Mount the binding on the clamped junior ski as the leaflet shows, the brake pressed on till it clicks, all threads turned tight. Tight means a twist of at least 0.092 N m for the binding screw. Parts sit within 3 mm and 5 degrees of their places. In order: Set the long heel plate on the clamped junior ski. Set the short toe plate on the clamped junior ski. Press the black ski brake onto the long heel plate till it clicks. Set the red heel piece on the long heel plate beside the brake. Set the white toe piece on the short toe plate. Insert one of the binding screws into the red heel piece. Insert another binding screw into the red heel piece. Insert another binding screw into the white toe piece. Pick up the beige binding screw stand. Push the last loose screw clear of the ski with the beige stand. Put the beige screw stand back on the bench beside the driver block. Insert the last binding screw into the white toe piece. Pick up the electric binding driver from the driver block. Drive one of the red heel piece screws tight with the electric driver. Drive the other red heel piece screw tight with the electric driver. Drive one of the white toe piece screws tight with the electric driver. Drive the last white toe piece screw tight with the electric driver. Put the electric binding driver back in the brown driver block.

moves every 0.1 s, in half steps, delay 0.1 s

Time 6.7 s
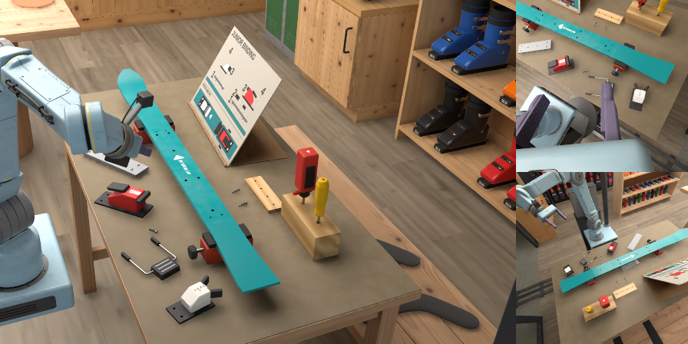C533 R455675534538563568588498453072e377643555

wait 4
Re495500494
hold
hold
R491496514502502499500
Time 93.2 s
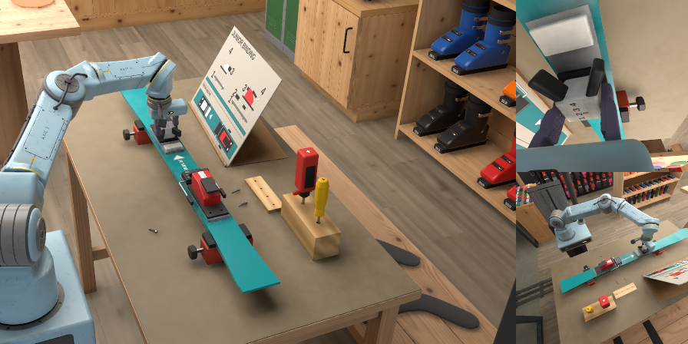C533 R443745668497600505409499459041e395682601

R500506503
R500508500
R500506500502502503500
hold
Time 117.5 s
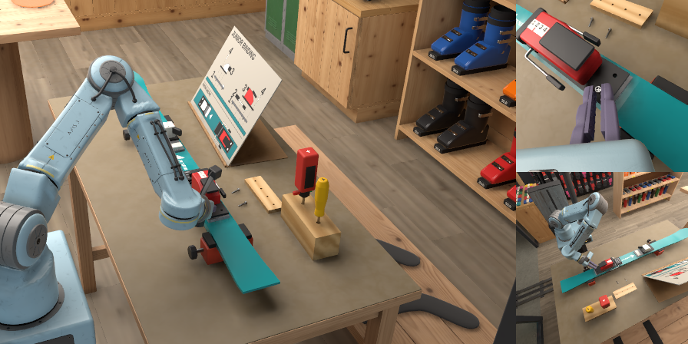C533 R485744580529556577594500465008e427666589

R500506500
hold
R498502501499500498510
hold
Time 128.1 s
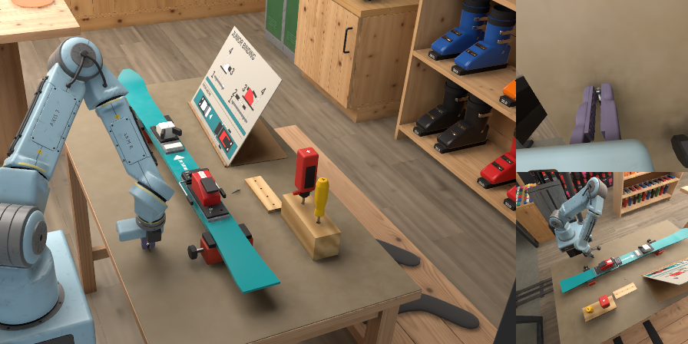C533 R448765568490597524593500537008e408657590

R500504500
R500502500500498500513
hold
hold
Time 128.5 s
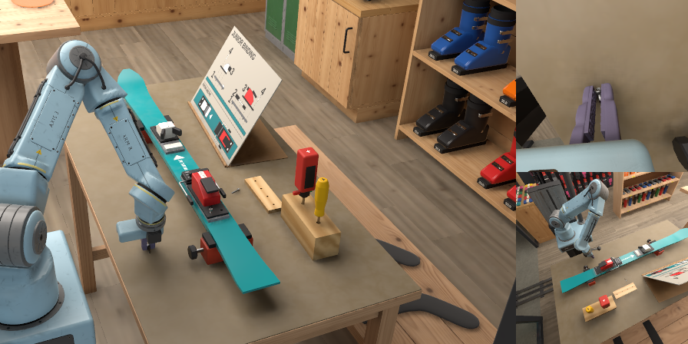C533 R449766568490597524593500537014e408658591

hold
R497500500
R501488502
R507474502494500499500
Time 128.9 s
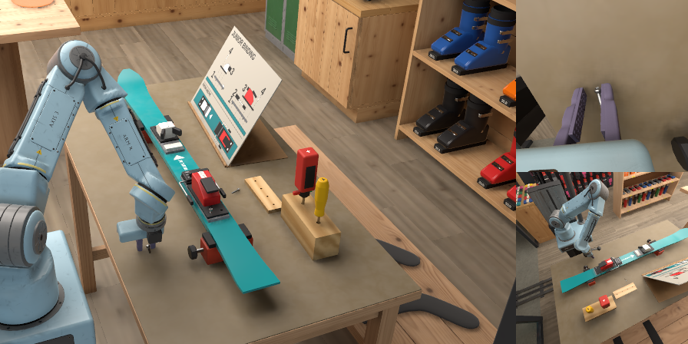C533 R448766568490597524593500537021e408657590

R507476502478500491500
R503488500460498483500
R501492502449496478500
R504492499445496476500
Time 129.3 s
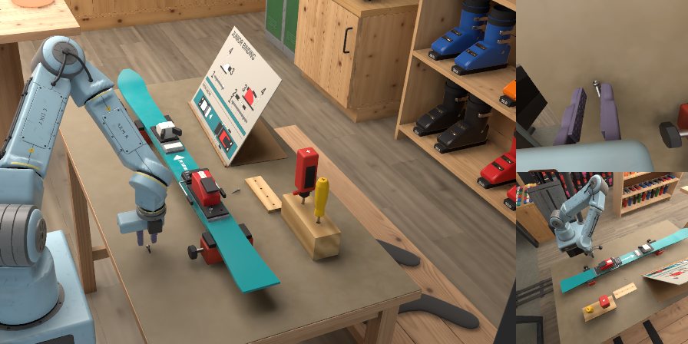C533 R449761568498600504592501538021e390659593

R503492498444496475500
R503490500448496477500
R503490500461496482500
R502494499473498488500e459544506
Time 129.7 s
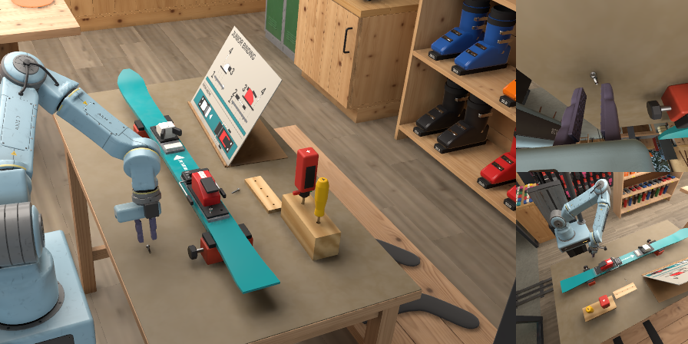C533 R450759568516592464591500541021e370674596

R502498499485500494500
hold
hold
hold
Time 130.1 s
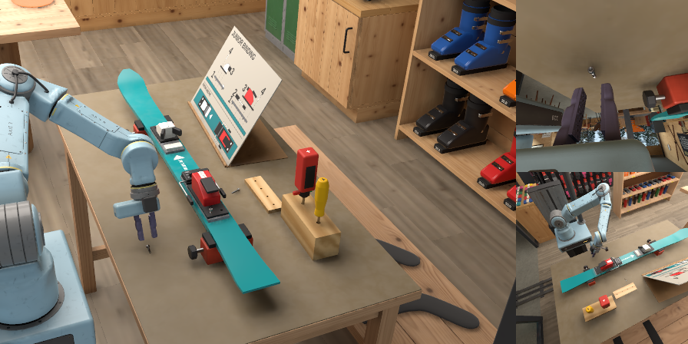C533 R450758568518589458591501541021e368677597

R498510497502504499500
R495520494502508499500
R497524492e511506504
R499522496e517498502
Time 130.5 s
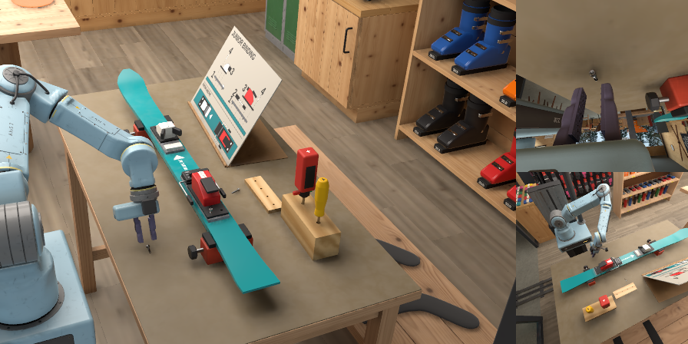C533 R450761567518589458592500538021e369678597

R499516498e513492500
R498512501e510492500
R498508501e510498500
R500506500
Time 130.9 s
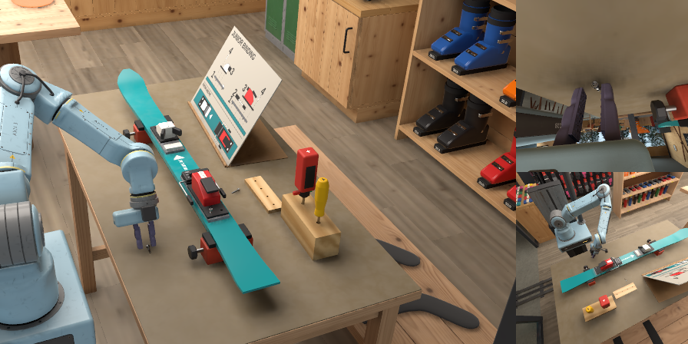C533 R450765567517589458592500538021e371677597

R500506500
R500506500
R500506500
R500508500
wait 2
R497504502
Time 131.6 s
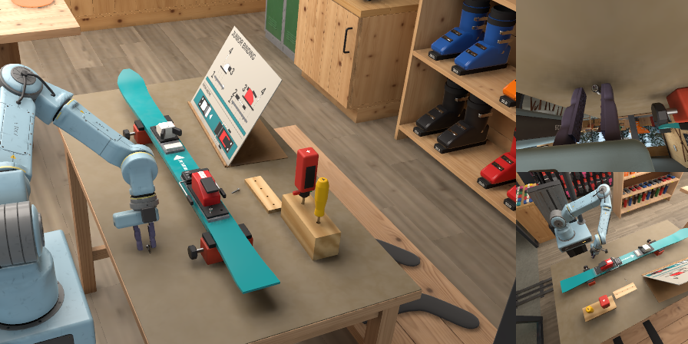C533 R450765567517589458592500538021e372677598

R495500504
R494498505
hold
R499500498
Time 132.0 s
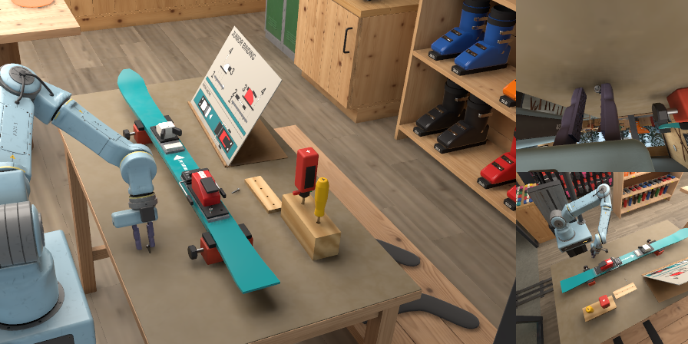C533 R449765567517589458592500538021e370677597

R499502498500502500479
R500502500
hold
hold
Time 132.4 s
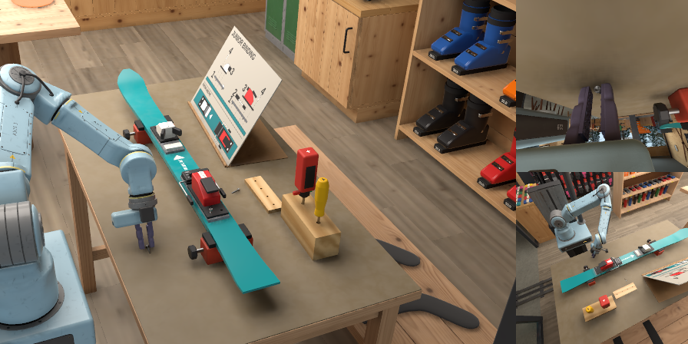C533 R449765567517589458593500538009e371677597

hold
hold
hold
hold
R500484500
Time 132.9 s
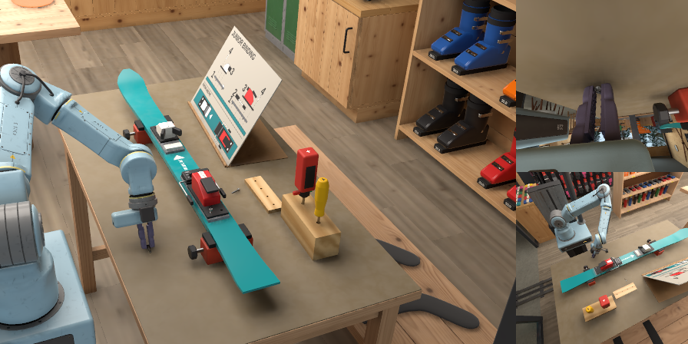C533 R449765567517589458593500537008e371677597

R500464500
R500442500
R502424499501500502500
R511408502508500504500
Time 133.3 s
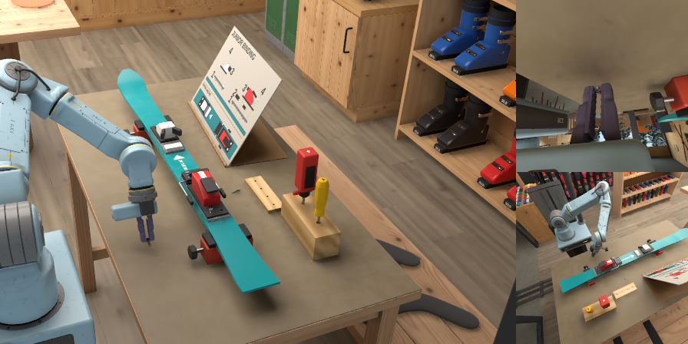C533 R449753567517590459593500538008e368669594

R525410504519498508500
R544436509535498514500
R558470511547498520500
R566490515552498523500
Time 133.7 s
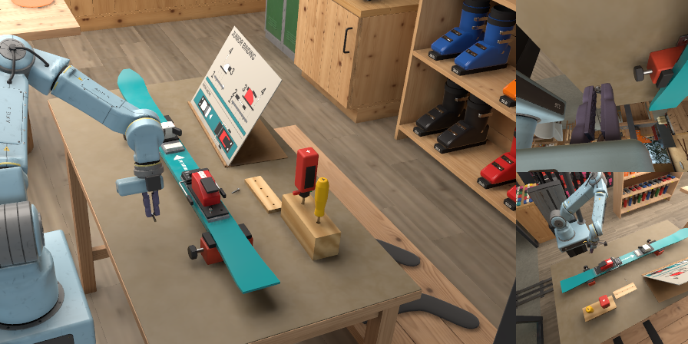C533 R456740569510597477592500539008e383649586

R566494515554498522500
R565494516556498521500e632468463
R566494515557498522500e624502479
R568494517555498524500e625524487
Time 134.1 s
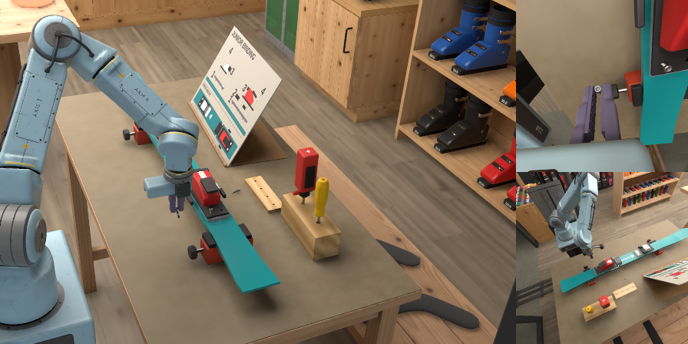C533 R471739573491597521592500540008e412641578

R566492515555498524500e624532482
R566492515555498524500e626538475
R565492514554498522500e620542467
R560492510551498522500e613542461
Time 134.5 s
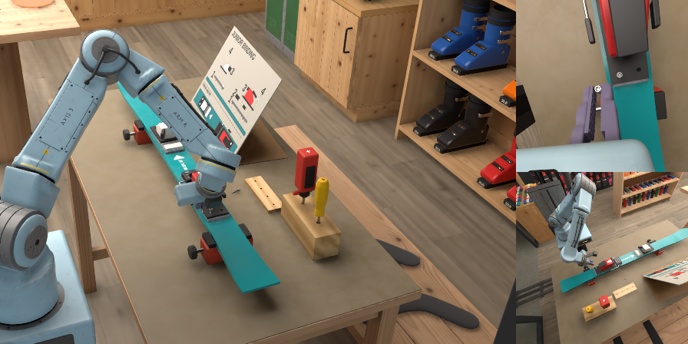C533 R484737576477582553591500541008e438648573

R553492508546498521500e597538460
R539494506535498516500e570532467
R526498505523498510500e544526479
R512500503e523514490
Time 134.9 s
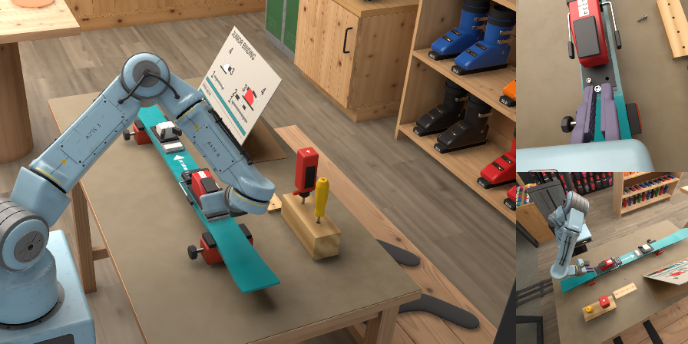C533 R494735577467559574591499542008e453655566

R504500502504500502500e509504496
Re501502502
hold
hold
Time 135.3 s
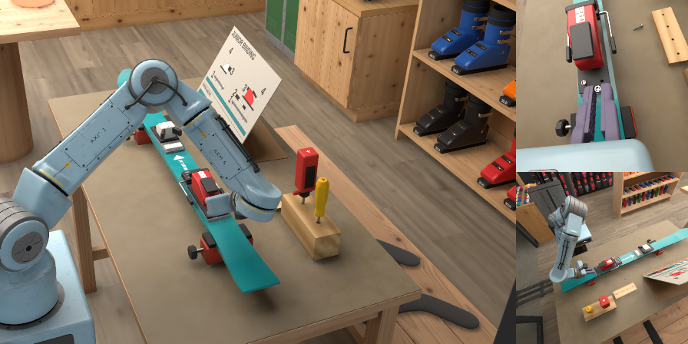C533 R495735577466556575591499542008e454655566

R492510513e490512517
R485520526e482524533
R483524530e482532539
R490520523e485530534
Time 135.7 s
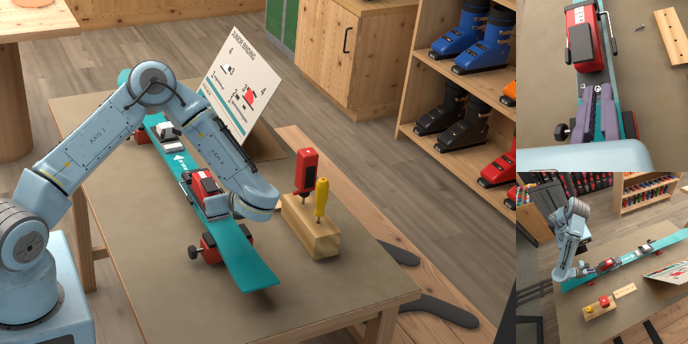C533 R493738581466556575591500542008e452660571

R494518512
R498516504
R500516500
R501512502
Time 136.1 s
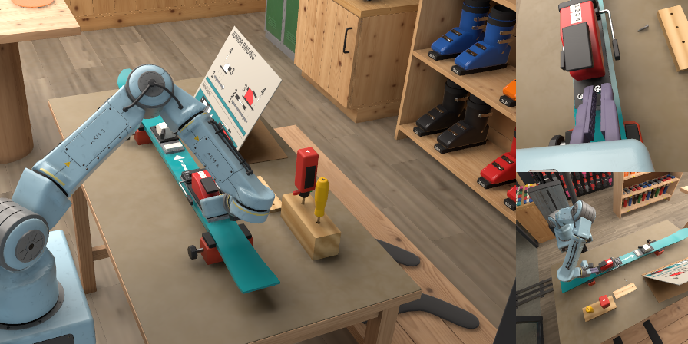C533 R492742583466556575591499542008e451664574

R500506500
hold
hold
hold
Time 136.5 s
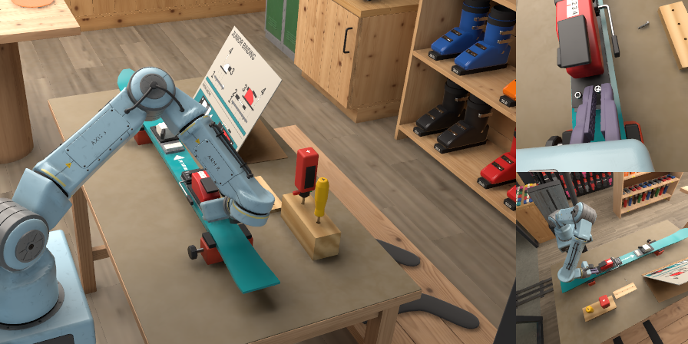C533 R492743583466556575591499542008e452664574

R500506500
R500510500
R500508500
R500506500
hold
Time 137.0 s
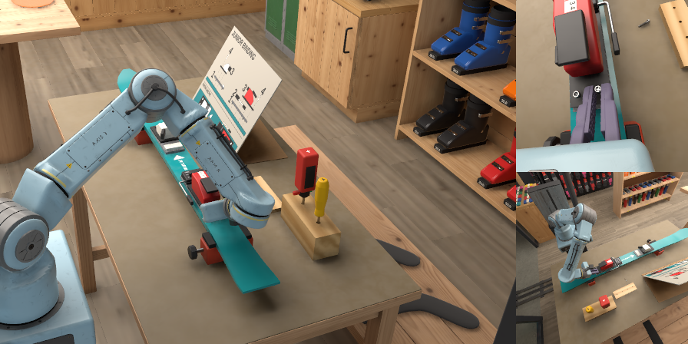C533 R492744583466556575591499542008e452666575

R500502500500500500510
R496500501
hold
hold
